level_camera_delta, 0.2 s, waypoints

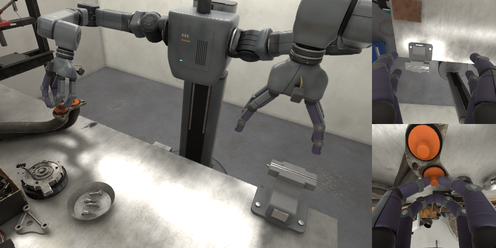R -461 517 790, -22 89 -40, 85 -2 -52, 11, tips 21 -14 174, 22 16 174, -22 8 172, -22 -7 172. L 242 340 457, 0 100 0, -93 0 38, 151, tips 22 88 176, 22 -88 176, -22 -88 176, -22 88 176. Camera 682, 4 59 81, 100 -7 0

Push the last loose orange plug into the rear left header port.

R498522497501500500489t500514495i500479492m500488495r500512494 L497501498500500500500
